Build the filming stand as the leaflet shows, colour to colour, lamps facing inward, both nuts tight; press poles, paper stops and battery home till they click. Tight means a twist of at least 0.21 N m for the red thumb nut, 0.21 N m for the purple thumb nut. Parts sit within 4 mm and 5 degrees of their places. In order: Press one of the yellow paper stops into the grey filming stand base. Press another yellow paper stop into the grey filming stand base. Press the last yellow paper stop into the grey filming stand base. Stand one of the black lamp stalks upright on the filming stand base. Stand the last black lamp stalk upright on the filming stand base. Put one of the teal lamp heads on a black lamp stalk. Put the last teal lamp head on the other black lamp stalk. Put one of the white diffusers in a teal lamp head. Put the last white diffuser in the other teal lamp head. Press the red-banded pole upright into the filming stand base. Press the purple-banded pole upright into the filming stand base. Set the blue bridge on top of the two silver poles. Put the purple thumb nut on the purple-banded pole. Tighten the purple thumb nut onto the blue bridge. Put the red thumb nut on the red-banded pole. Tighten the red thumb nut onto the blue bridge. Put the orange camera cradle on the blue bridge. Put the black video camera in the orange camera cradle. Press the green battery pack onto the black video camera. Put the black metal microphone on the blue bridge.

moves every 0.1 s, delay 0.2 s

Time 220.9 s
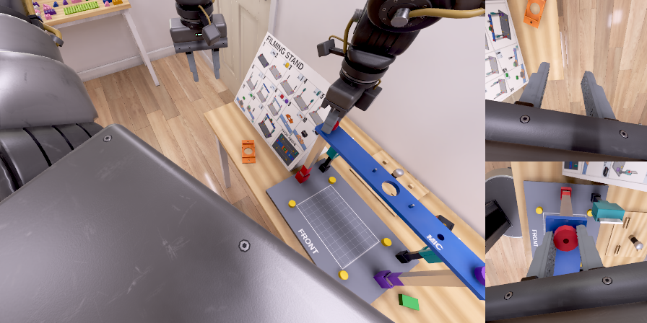C559 R551591328500600500577500564027e582501277 L478584363500600500402500479042e419501352

R500500500500558500500e504506502
R500500500500559500500e502502500
R500500500500558500500e500499499
R500500500500559500500e501501500
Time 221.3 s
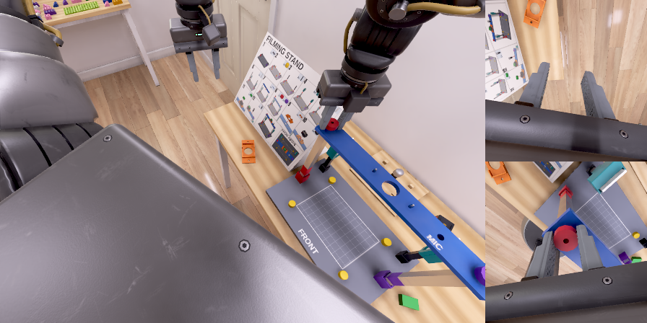C559 R551591328500600500599500488027e585506278 L478584363500600500402500479042e419501352

R500500500500558500500e501500500
R500500500500558500500e500499499
R500500500500558500500e500500499
R500500500500559500500e499498499
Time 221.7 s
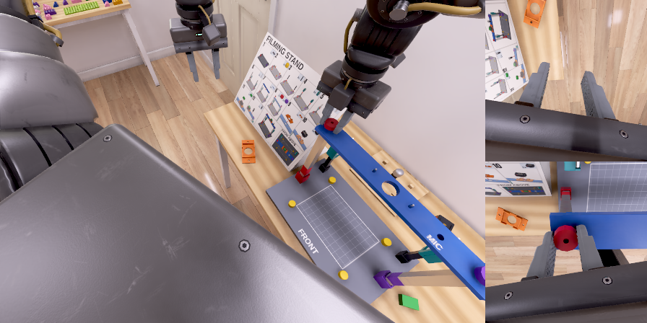C559 R551591328500600500551500414027e585506278 L478584363500600500402500479042e419501352

R500501500500558500500
R500501500500558499500e500500500
R500501500500558500500e500500500
R500501500500558500500e499498499
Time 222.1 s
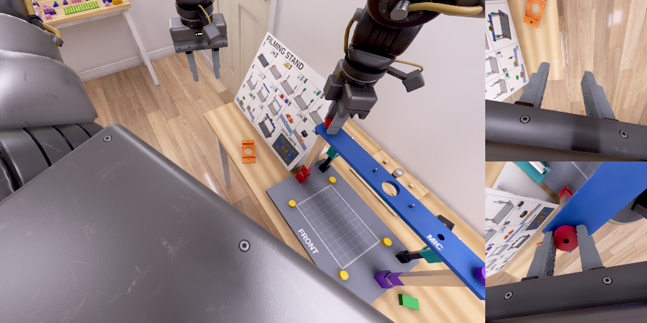C559 R551591328500600500482500402027e585506278 L478583363500600500402500479042e419501352

R500501500500559500500e501502501
R500501500500558500500e500501501
R500501500500557500500
R500501500500547500500e500500500
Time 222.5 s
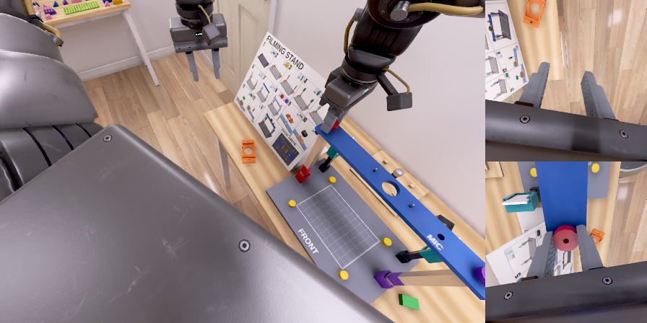C559 R551591328500600500416500445027e585506278 L478583363500600500402500479042e419501352

R500501500500535500500
R500501500500519500500
R500500500500508500500
hold
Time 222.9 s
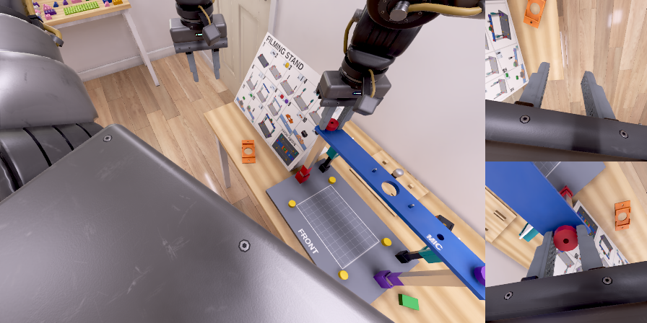C559 R551591328500600500400500502027e586506278 L478584363500600500402500479042e419501352

hold
hold
R500500500500488500512e497495498
R500500500500475500500
R500500500500460500500
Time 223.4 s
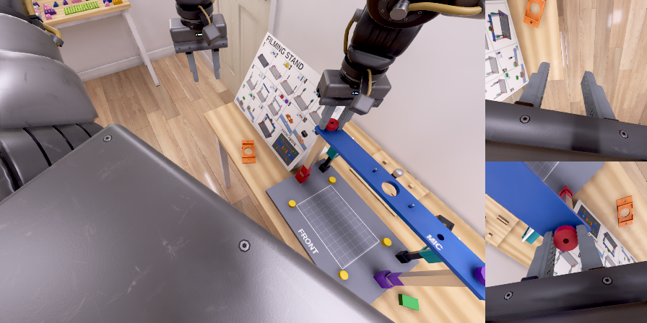C559 R551591328500600500400500505027e586507278 L478584363500600500402500479042e419501352

R500500500500449500500
R501500499500443500500e491486495
R500500499500442500500
R500499500500441500500
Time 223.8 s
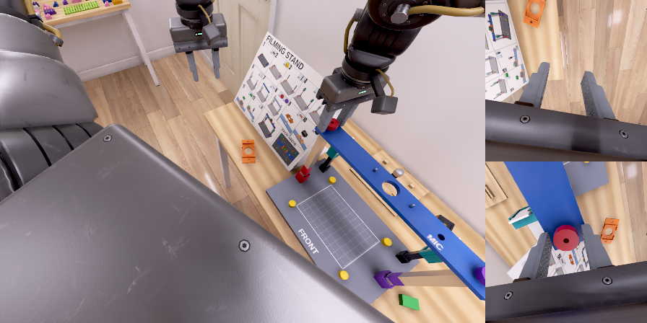C559 R551591329500600500410500456039e584503277 L478583363500600500402500479042e419501352

R500500500500441500500
R500500500500442500500e489487495
R500500500500442500500
R500499499500441500500
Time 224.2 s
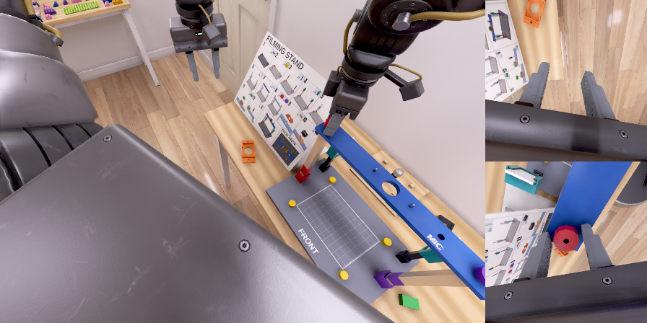C559 R551591328500600500480500402039e579497275 L478583363500600500402500479042e419501352

R500500499500441500500e495494497
R500499500501441501500e499497498
R500500500500441501500e501500499
R501500500500441500500e501500500
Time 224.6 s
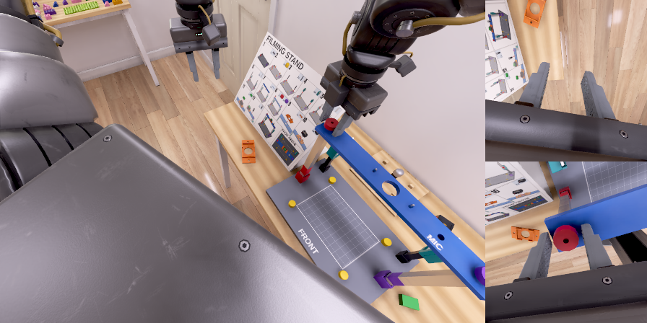C559 R551591328500600500549499413039e576494274 L478584363500600500402500479042e419501352

R500500500500442500500e500500500
R500500500500442500500e500499500
R500500500500442500500e500500500
R500500500500442500500e502501500
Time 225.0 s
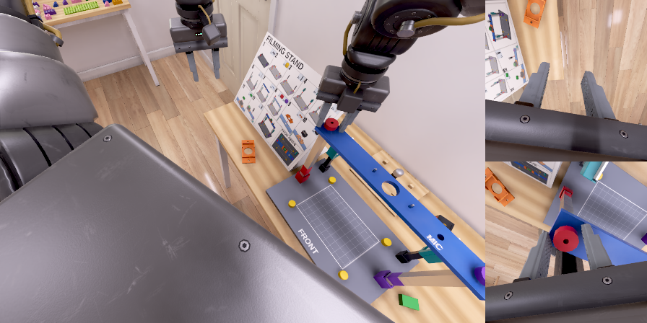C559 R551591328500600500597500477039e576494274 L478584363500600500402500479042e419501352

R500500500500441500500e501500499
R500500500500441500500e500499499
R500500499500442500500e501500500
R500500499500442500500
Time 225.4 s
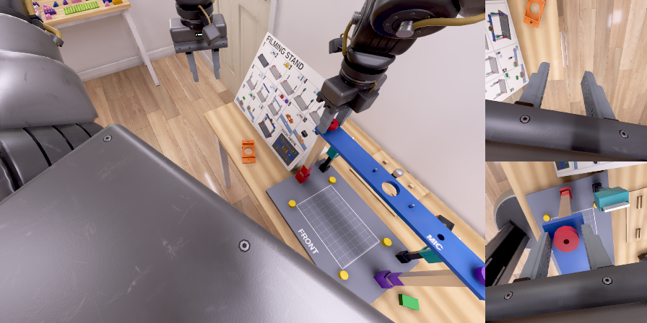C559 R551591328500600500583500555039e576494274 L478584363500600500402500479042e419501352

R501500500500442500500e500500499
R500500500500442500500e502502500
R500500500500444501500
R500499500500453500500e501500500
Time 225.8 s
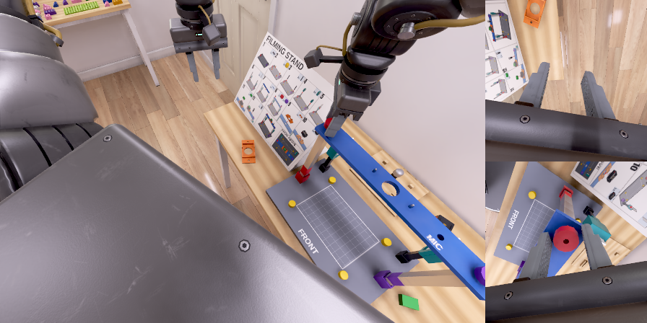C559 R551591328500600500517500599039e575493274 L478584363500600500402500479042e419501352

R500499499500466500485
R500500500500492500500
R501500500500517500500
R500500500500538500500
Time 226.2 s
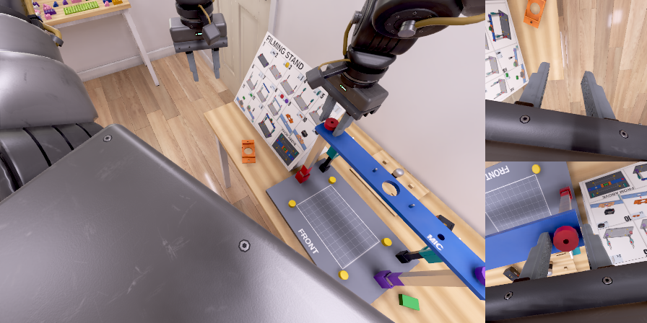C559 R551591328500600500453500589039e576494273 L478583363500600500402500479042e419501352

R500500500500551500500
R500500500500557500500
R500500500500558500494
R500500500500558500500
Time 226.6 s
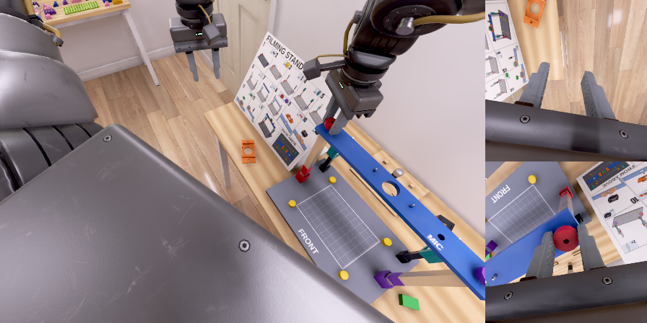C559 R551591328500600500505500600029e580497275 L478583363500600500402500479042e419501352

R500500500500558500500
R500500500500558500500
R500500500500558500500
R500500500500558500500
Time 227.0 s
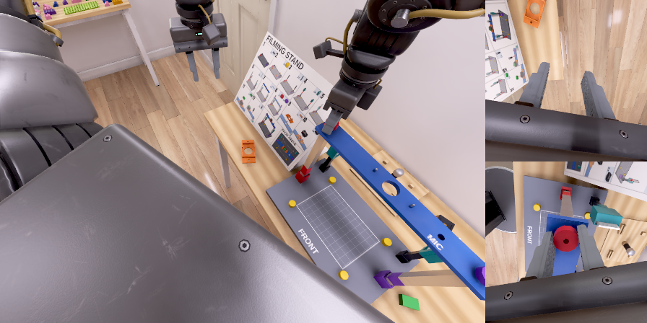C559 R551591328500600500569500572029e583501277 L478583363500600500402500479042e419501352

R500500500500558500500e504506502
R500501500500558500500e502501500
R500501500500559500500e500498499
R500501500500558500500e500498499
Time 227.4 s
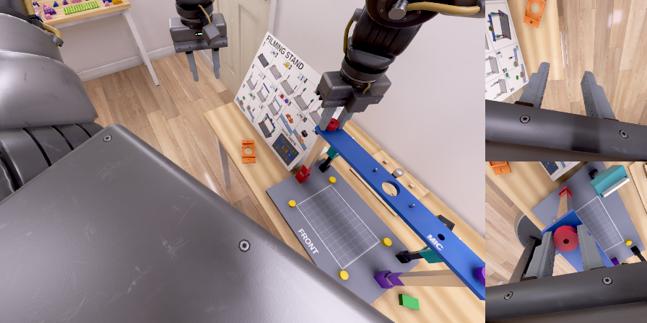C559 R551591328500600499599500490029e585506278 L478583363500600500402500479042e419501352

R500501500500558500500e501500499
R500501500500558500500e501501500
R500501500500559500500e501502500
R500501500500558500500e500499500
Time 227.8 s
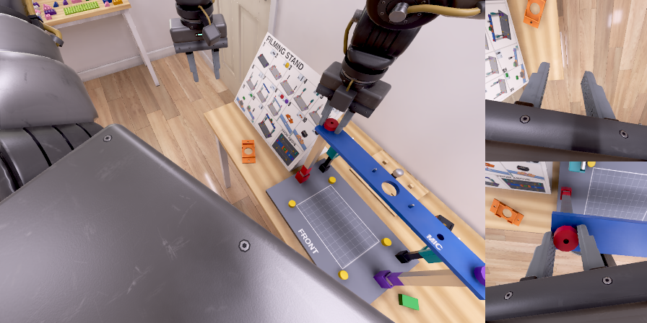C559 R551591328500600500561500420029e585506278 L478584363500600500402500479042e419501352

R500501500500558499500
R500501500500558499500e500501501
R500501500500556500500e500501500
R500501500500544500500e499498499
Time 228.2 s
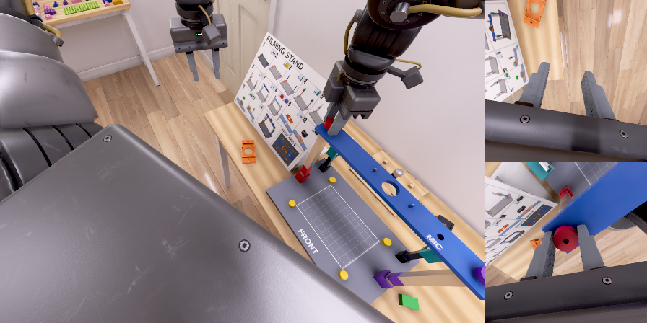C559 R551591328500600500484500401029e586506279 L478584363500600500402500479042e419501352

R500501500500529500500e499498499
R500501500500521500500
R500501500500519500500
R500501500500519500500
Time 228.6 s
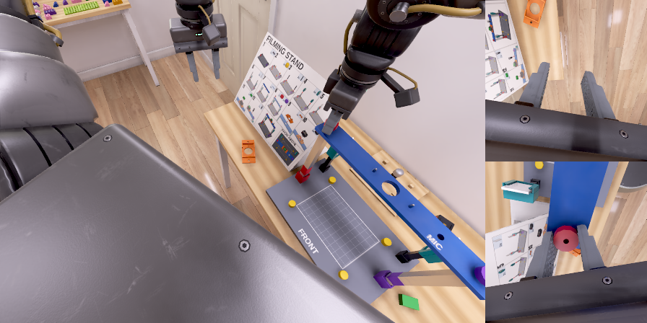C559 R551591328500600500437500422029e585506278 L478584363500600500402500479042e419501352

R500501500500522500500e499498499
R500501500500535500500
R500501500500546500500e501503501
R500501500500545500500e500500500
